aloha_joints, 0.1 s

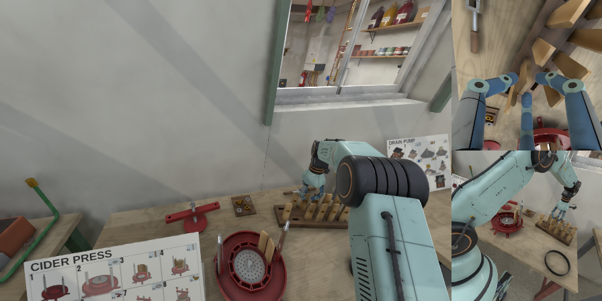R joints 28 38 67 5 65 162, 525 -287 132, 0 -1 -100, -98 21 0, 31, tips 0 -23 147, 20 12 147, -20 12 147. Torso joints 199. Base. Camera 66 193 693, 85 -16 -50, -18 -98 0
[0.492, 0.659, 1.176, 0.087, 1.142, 2.832, 0.22, 0.000, -0.023, 0.147, 0.020, 0.012, 0.147, -0.020, 0.012, 0.147, 0.199, 0.000, 0.000, 0.000]

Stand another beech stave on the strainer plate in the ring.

[0.491, 0.655, 1.188, 0.090, 1.126, 2.831, 0.15, 0.000, -0.018, 0.147, 0.016, 0.009, 0.147, -0.016, 0.009, 0.147, 0.199, 0.000, 0.000, 0.000]
